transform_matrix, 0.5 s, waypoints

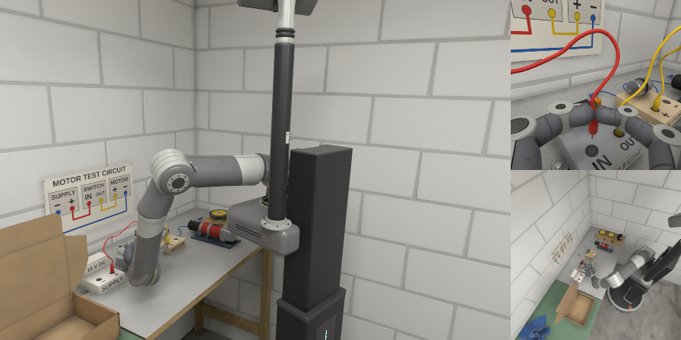R 543 297 968, 93 -36 -8, -36 -93 0, 0, tips 0 -14 159, 30 111 167, 0 8 160, -30 111 167. Base. Camera -651 848 1561, 69 -69 -22, -71 -71 3
matrix: 0.072 -0.357 0.931 0.543 -0.024 -0.934 -0.356 0.297 0.997 0.003 -0.076 0.968; gripper: 0.000; thumb: 0.000 -0.014 0.159; index: 0.030 0.111 0.167; middle: 0.000 0.008 0.160; ring: -0.030 0.111 0.167
base: 0.000 0.000 0.000

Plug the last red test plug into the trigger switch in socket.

matrix: 0.081 -0.360 0.929 0.540 -0.017 -0.933 -0.360 0.299 0.997 0.014 -0.082 0.949; thumb: 0.000 -0.010 0.156; index: 0.030 0.112 0.166; middle: 0.000 0.003 0.157; ring: -0.030 0.113 0.166
